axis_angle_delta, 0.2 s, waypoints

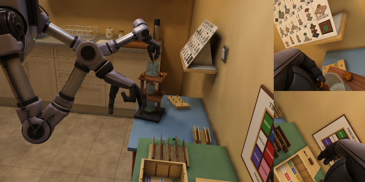R 431 -367 415, 7 -30 -95, 100 -4 8, 90, tips 15 -5 124, 25 99 125, 5 99 125, -11 40 66, -27 38 59. L 714 296 399, 0 1 -100, -92 -40 0, 9, tips 15 -38 123, 22 -61 125, 5 -61 124, -11 -40 60, -27 -37 55. Base. Camera 300 -1056 792, 21 89 -40, 98 -21 5

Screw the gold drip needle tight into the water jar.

right position: 0.0 0.0 0.0; thumb: 0.0 0.1 0.0; index: 0.0 0.0 0.0; middle: 0.0 0.0 0.0; ring: 0.0 0.0 0.0; little: 0.0 0.0 0.0
left position: -0.1 -0.1 -0.2; rotation: -0.02 0.00 -1.00 26.0; gripper: 0.0; thumb: 0.5 -3.1 -1.5; index: -0.2 1.9 -0.7; middle: 0.0 1.5 -0.7; ring: 0.0 -0.1 -0.2; little: 0.0 -0.1 -0.2
base: 0.0 0.0 0.0
